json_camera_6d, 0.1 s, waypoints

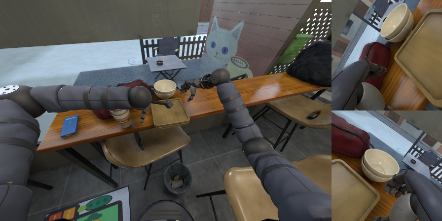R 114 -87 638, -23 62 75, -45 -75 48, 54, tips 15 10 124, 21 79 125, 4 80 125, -13 80 121, -27 82 109. L -113 1 562, -24 61 75, 1 78 -63, 96, tips 15 13 123, 21 -105 124, 4 -106 125, -13 -106 122, -28 -104 102. Base. Head 0 45. Camera 1494, 0 -71 -71
{"right": {"position": [0.114, -0.087, 0.638], "rotation": [-0.860, 0.226, -0.458, -0.454, -0.750, 0.481], "gripper": 0.054, "thumb": [0.015, 0.010, 0.124], "index": [0.021, 0.079, 0.125], "middle": [0.004, 0.080, 0.125], "ring": [-0.013, 0.080, 0.121], "little": [-0.027, 0.082, 0.109]}, "left": {"position": [-0.113, 0.001, 0.562], "rotation": [0.971, 0.146, 0.188, 0.005, 0.776, -0.630], "gripper": 0.096, "thumb": [0.015, 0.013, 0.123], "index": [0.021, -0.105, 0.124], "middle": [0.004, -0.106, 0.125], "ring": [-0.013, -0.106, 0.122], "little": [-0.028, -0.104, 0.102]}, "base": [0.000, 0.000, 0.000], "head": [0.001, 0.785]}

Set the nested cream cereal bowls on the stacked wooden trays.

{"right": {"position": [0.109, -0.095, 0.640], "rotation": [-0.826, 0.269, -0.495, -0.500, -0.755, 0.424], "gripper": 0.047, "thumb": [0.015, 0.014, 0.124], "index": [0.021, 0.076, 0.125], "middle": [0.004, 0.077, 0.125], "ring": [-0.013, 0.078, 0.121], "little": [-0.027, 0.080, 0.109]}, "left": {"position": [-0.117, 0.004, 0.557], "rotation": [0.951, 0.226, 0.212, -0.046, 0.780, -0.624], "gripper": 0.096, "thumb": [0.015, 0.012, 0.123], "index": [0.021, -0.106, 0.124], "middle": [0.003, -0.105, 0.126], "ring": [-0.012, -0.107, 0.122], "little": [-0.028, -0.103, 0.103]}, "base": [0.000, 0.000, 0.000], "head": [0.001, 0.784]}
